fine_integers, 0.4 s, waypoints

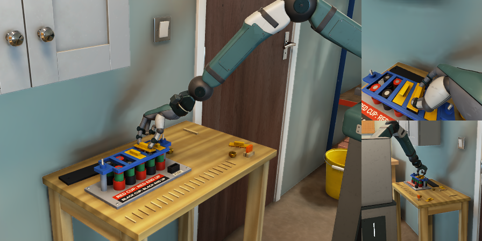R 485 -559 105, 52 0 -86, 0 -100 0, 19, tips 15 24 124, 15 70 126, 7 44 65. Base. Camera 1309 296 628, -71 -61 -35, -66 75 2
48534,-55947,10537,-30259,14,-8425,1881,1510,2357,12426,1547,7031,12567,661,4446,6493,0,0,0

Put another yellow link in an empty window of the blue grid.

48409,-55933,9442,-30066,460,-8655,361,1530,2973,12336,1619,6328,12436,661,4448,6483,-56,0,4
